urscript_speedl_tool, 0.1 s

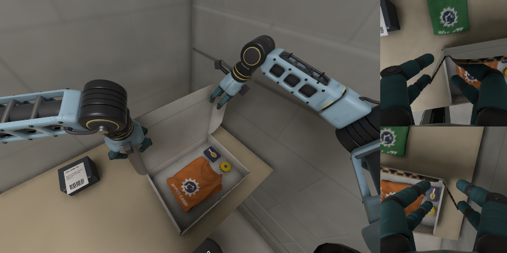R 115 369 458, -28 93 25, 66 -1 75, 35, tips 19 -26 131, 19 26 131, -19 30 131, -19 -26 131. L -171 372 245, -14 95 28, 89 0 45, 26, tips 18 21 130, 19 -21 130, -19 -28 130, -19 20 130. Base. Head -3 49. Camera 678, 0 75 66, 100 0 0

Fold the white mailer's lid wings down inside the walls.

speedl(in_tool([0.028, -0.004, -0.091, 0.10, -0.04, -0.15]), a=5) # right
rq_move(157) # right
set_thumb([0.000, -0.017, 0.000]) # right
set_index([0.000, 0.016, 0.000]) # right
set_middle([0.000, 0.016, 0.007]) # right
set_ring([0.000, -0.015, 0.000]) # right
speedl(in_tool([0.016, -0.006, -0.073, -0.09, -0.02, 0.14]), a=5) # left
rq_move(196) # left
set_thumb([0.000, 0.019, 0.008]) # left
set_index([0.000, -0.017, 0.004]) # left
set_middle([0.000, 0.000, 0.000]) # left
set_ring([0.000, 0.018, 0.004]) # left
set_base([0.000, 0.000, 0.00])
set_head([0.00, 0.00])
